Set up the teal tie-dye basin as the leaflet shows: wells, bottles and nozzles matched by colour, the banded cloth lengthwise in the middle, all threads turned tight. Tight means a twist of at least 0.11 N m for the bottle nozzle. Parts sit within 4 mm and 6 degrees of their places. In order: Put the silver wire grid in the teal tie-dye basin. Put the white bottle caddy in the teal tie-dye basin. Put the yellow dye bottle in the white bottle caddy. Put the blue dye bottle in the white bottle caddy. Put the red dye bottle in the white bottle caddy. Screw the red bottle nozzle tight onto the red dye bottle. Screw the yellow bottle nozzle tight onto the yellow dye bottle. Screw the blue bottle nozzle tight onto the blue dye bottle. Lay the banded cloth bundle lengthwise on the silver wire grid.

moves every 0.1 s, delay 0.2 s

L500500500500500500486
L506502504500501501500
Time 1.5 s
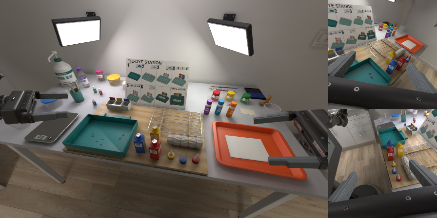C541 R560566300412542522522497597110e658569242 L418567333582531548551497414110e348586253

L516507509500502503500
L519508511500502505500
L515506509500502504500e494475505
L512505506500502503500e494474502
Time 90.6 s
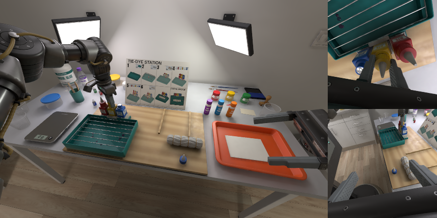C541 R560566300412542522522497597110e658569243 L427610385500600500438500578030e412525326

L500500500500555500500e499502501
L500500501500555500500e499501500
L500500501500556500500
L500500501500555500500e500500500
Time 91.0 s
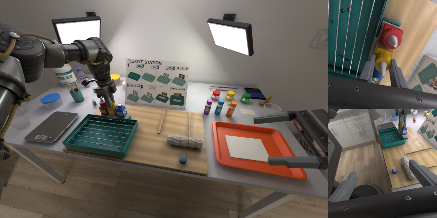C541 R560566300412542522522497597110e658569243 L427610385500600499516501599030e412525326

L500500500500555500500e498502500
L499501500500556500500e497502500
L499500500500556500500
L500500501500556500500e500499500
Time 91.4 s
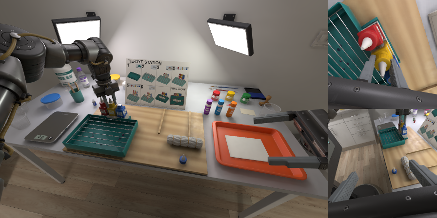C541 R560566300412542522522497597110e658569243 L427610385499600499584501554030e412525326

L501500501500556500500e499503501
L500501501500556500500e498502500
L500500500499556500500
L500500500499556500500e500499499
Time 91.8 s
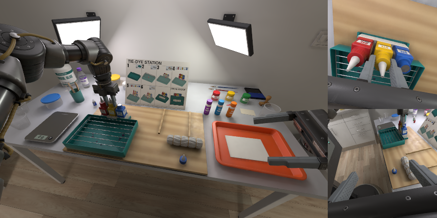C541 R560566300412542522522497597110e658569243 L427610385499600500597501474030e412525326

L500500500500552500500
L500501500500548499500e498502501
L500500501500548500500e499504501
L500500501500544500500
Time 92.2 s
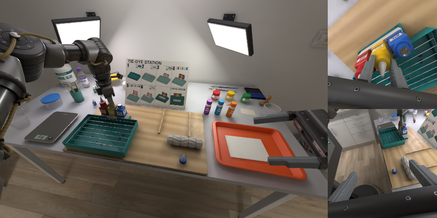C541 R560566300412542522522497597110e658569243 L427610385499600500548500412030e412524326

L500500500500527500500
L500500500500510500500
hold
hold
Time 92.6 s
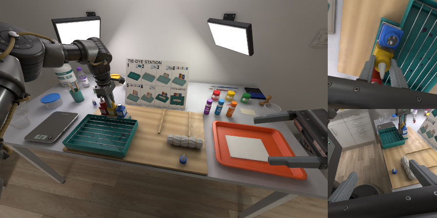C541 R560566300412542522522497597110e658569243 L427610385500600500492500400030e412524326

L500500501500501500510
L500500501500501500508
hold
hold
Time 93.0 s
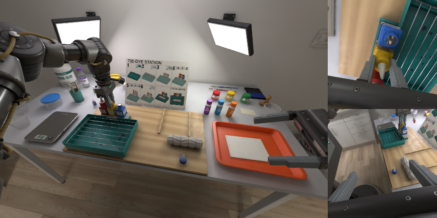C541 R560566300412542522522497597110e658569243 L427610385500600499490499401034e412524326

L500500499
hold
hold
hold
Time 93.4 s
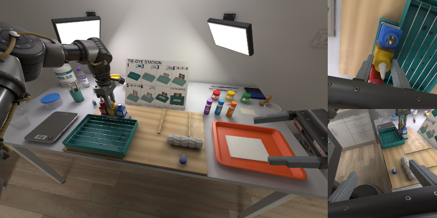C541 R560566300412542522522497597110e658569243 L427610385500600500489500401038e412524326

L500491500
L500483499
L504481497501499500500
L510484494502497500500
L517490489504491500500
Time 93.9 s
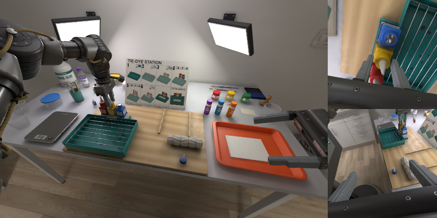C541 R560566300412542522522497597110e658569243 L427607385500600500489500401038e412522325

L523495485507485499506
L530500481512478497500
L536503479517473495500
L539506478518471491500
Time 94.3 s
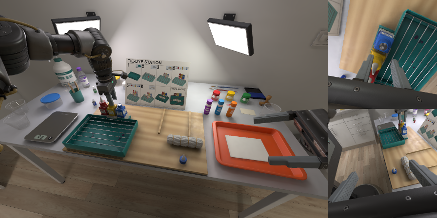C541 R560566300412542522522497597110e658569243 L434602380500600506503506400038e407518322

L540507477518471486500
L541508476515470483500
L541508475511471481500
L543510473505471480500e518505510
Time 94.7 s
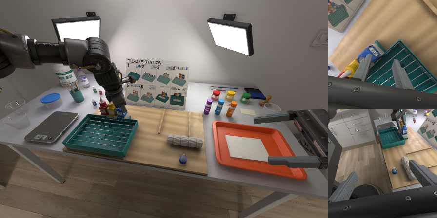C541 R560566300412542522522497597110e658569243 L449604373502596529539526412044e398521320

L545511470499470479500e527504512
L545511469495470479500e531506513
L545511469492471479500e533506512
L544511468489471481500e536506511
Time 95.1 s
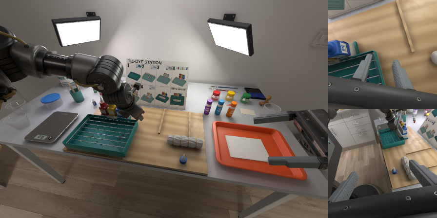C541 R560566300412542522522497597110e658569243 L469608360512589545583516447044e406524324

L541512468486471485500e539505509
L540512468482470489500e543504507
L538511469479470494500
L538511468478470498500
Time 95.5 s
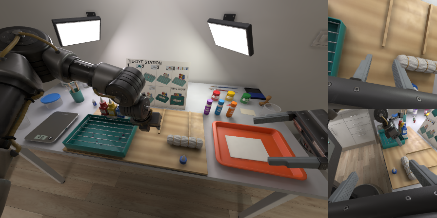C541 R560566300412542522522497597110e658569243 L489613346518591538598486488044e422526329

L537511468479470502500e552502499
L537511468482469505500e557498494
L536510469485471506500e555504492
L532508473490480505500
